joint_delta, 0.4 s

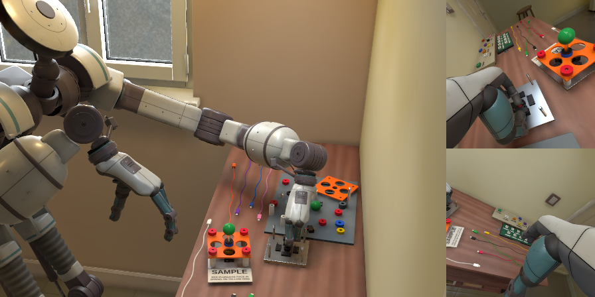R joints 83 65 -30 126 -112 98 -135, 618 -331 319, 0 0 -100, 100 0 0, 119, tips 21 -14 152, 30 130 154, 6 130 155. L joints 85 31 -52 74 85 -78 -40, 826 128 34, -10 3 -99, -30 95 6, 6, tips 24 -38 133, 27 -72 136, 9 -56 78. Torso joints 464. Base. Camera 1216 -1279 1059, -35 82 -45, 92 40 1

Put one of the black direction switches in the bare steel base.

L501502489497506509497494t501496498i501504498m500501501 B500500500
